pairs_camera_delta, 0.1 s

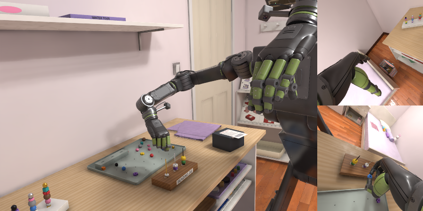R 19 192 1040, 8 98 19, 48 13 -86, 4, tips 18 33 106, 18 59 108, 7 45 64, -10 42 57, -22 41 52. L 220 -11 468, 7 97 22, 84 -18 51, 96, tips 15 12 123, 21 -106 124, 4 -106 125, -13 -107 122, -28 -104 102. Base. Camera 511, -7 -97 -22

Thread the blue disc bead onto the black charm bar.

R: position x=+44 y=-24 z=-12 rotation rx=-0.8 ry=-7.2 rz=-2.1 grip=-3 thumb thumb_x=+0 thumb_y=+2 thumb_z=-1 index index_x=+1 index_y=-3 index_z=-2 middle middle_x=+0 middle_y=+0 middle_z=+0 ring ring_x=+0 ring_y=-1 ring_z=+1 little little_x=+1 little_y=+0 little_z=+0 | L: position x=+0 y=+0 z=+0 rotation rx=+0.0 ry=+0.0 rz=+0.1 | base forward=+0 left=+0 turn_left=+0.0
